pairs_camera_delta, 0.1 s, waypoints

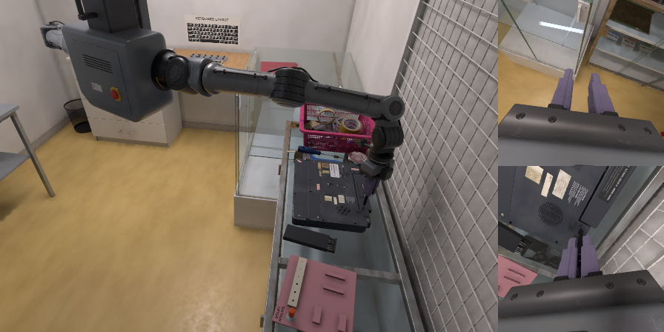R 396 81 1028, -2 80 60, 86 -30 42, 9. L -395 -494 1623, 73 52 44, 4 60 -80, 26. Base. Camera 1758, 2 -80 -60

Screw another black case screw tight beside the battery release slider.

R: position x=+1 y=-2 z=-2 rotation rx=+0.0 ry=+0.2 rz=+0.3 grip=-8 | L: position x=+1 y=+0 z=+0 rotation rx=-0.3 ry=+0.2 rz=+0.1 | base forward=+0 left=+0 turn_left=+0.0
